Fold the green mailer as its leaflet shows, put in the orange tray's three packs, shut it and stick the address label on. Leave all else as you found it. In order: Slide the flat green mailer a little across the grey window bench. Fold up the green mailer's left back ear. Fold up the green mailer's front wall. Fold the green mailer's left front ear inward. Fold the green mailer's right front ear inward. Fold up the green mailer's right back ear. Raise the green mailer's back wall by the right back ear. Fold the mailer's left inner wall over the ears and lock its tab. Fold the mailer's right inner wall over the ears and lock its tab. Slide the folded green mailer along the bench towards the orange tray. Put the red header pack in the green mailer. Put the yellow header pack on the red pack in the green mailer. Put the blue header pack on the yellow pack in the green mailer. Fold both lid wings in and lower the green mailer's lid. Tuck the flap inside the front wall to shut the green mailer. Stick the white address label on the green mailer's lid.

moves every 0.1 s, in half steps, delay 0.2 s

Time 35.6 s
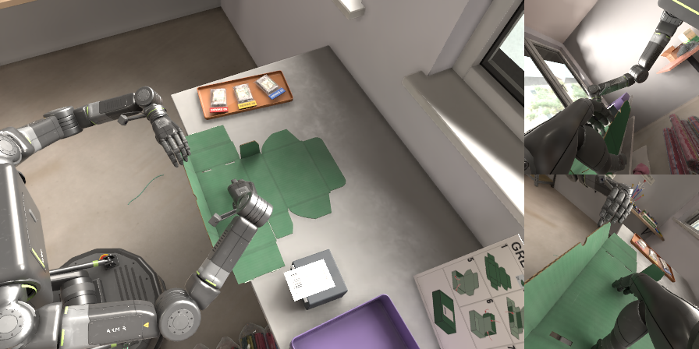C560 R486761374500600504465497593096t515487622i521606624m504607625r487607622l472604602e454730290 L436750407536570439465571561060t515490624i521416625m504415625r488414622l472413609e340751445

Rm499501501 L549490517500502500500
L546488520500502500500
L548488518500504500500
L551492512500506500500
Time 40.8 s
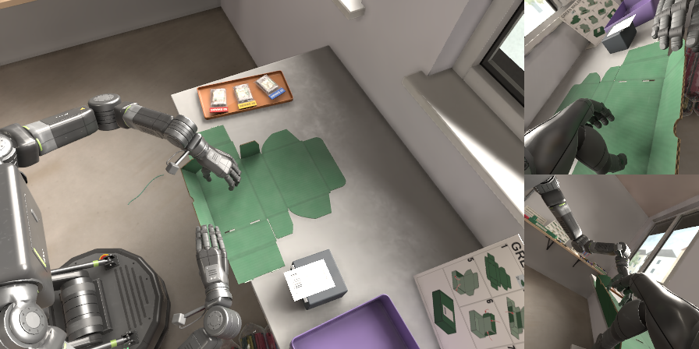C560 R464752337484570569484429569096t515488623i521606624m504606625r487607622l472604602e423758240 L471756391500600500406500535060t515490624i521416625m504415625r488414622l472413609e384729439

hold
R498498504 L496496500
R496498505 L494494501
hold
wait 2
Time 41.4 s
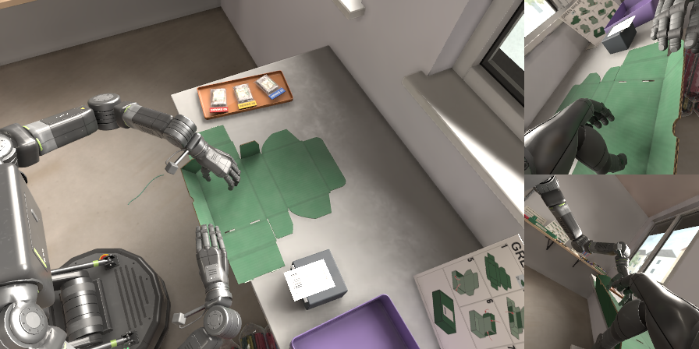C560 R464752337484570569484429569096t515488623i521606624m504606625r487607622l472604602e423758240 L471755391500600500406500535060t515490624i521416625m504415625r488414622l472413609e384729439

Rt500507502i500497501m500496500r500497500l500498501 L498502501t500504500i500497500m500497500r500497500l500497500
Rt500512501i500491501m500490500r500491500l500494503 Lt500509500i500491500m500492500r500492500l501495499
Rt500514501i500489501m500487500r500488500l500492504 L498504501t500514500i500487500m500486500r500487500l501492497
R497500499i500488500m500487500r500488500 L498504501t500517499i500484499m500483500r500484500l500488495
Ri500489500m500488501r500488500l500496502 L498514501t500514499i500487499m500486500r500489500l499488495
R498500501i500495500m500495500r500495500l501493503 L498522501r500492500l499491496
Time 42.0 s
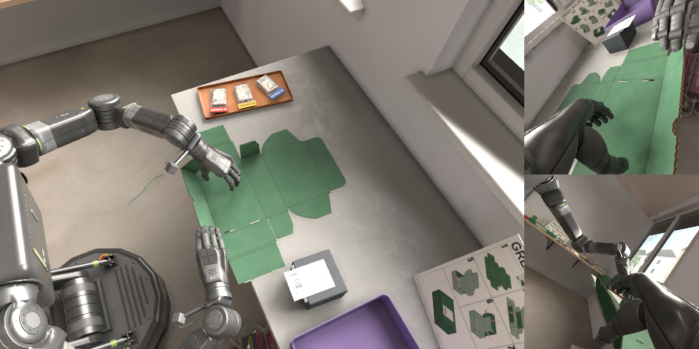C560 R464752337484570569484429569085t515498624i521597626m504597625r488598622l472599605e423758240 L471756391500600500406500535076t515498624i521407625m504408625r488407622l473408608e384729439

Rt499501498i500495500m500495500r500495500l501491503 L497528502
R499498503t499498500i500499500m500499500r500497500 L497528502
R515492510t500510501i500493500m500495500 L498528501
R532488519t500502500i500498500m500498500 L497536499
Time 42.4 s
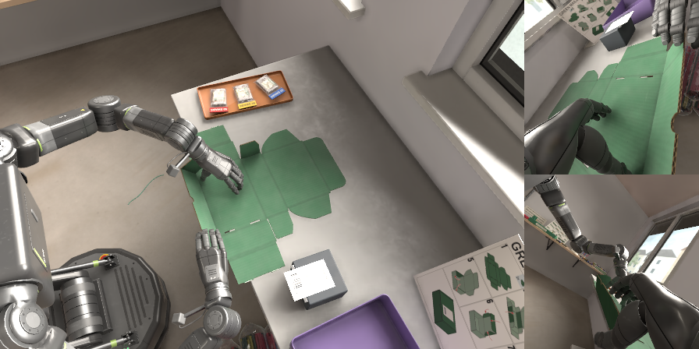C560 R464752337484570569484429569069t515504624i521588625m504587625r488589622l473591609e423759240 L471760391500600500406500535096t515512623i521394624m504394625r487394622l472396603e383731439

R543482522500498500500t500502500r500499500 L498536501
R546480520t500498499i500499500
R546480520500496500500t501514499i500492499m500496499 L495534503m500497502
R546486524500496500500t501526497i500485499m500492499r500492500l500493500 Lt501497501
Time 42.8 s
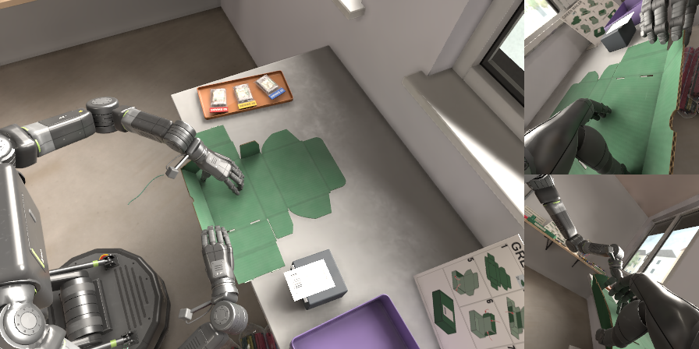C560 R469750340483570569484429568061t515508625i521584625m504584625r488586622l473587609e428757245 L472761391503600499406503535096t514514622i521394624m504396624r487393622l472396602e382732439

R543492530500494500500t499500500i500503500m500501500r500499500l499500500 Lt501496501m500496502
R538496538499494498500t498491500r500501500l500502500
R531496545499494498500t498483500 Lt501495502m500495502
R522494550500494500500t498490499
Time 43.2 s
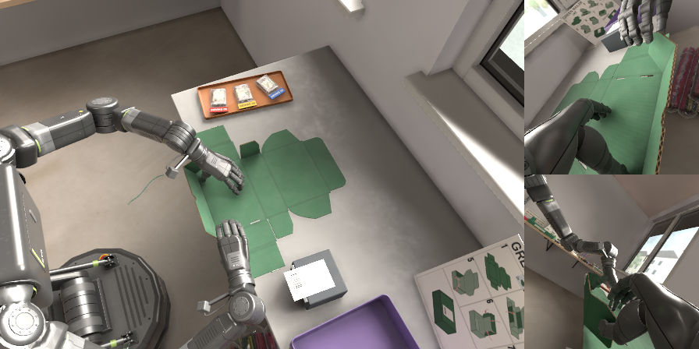C560 R478747344481570569482429568039t517522624i521574625m504579625r488581622l473583610e436754254 L472761391504600499406504535096t515515622i521394624m504396625r487393622l472396602e382733439

R509494551500494500500t498494499 Lt501494502m500494501
R500492551500492500500e519486537 Lm499494501
R487492549500488500500t499500500e517486537
R479492544500482500500t499502501 Lm499494501
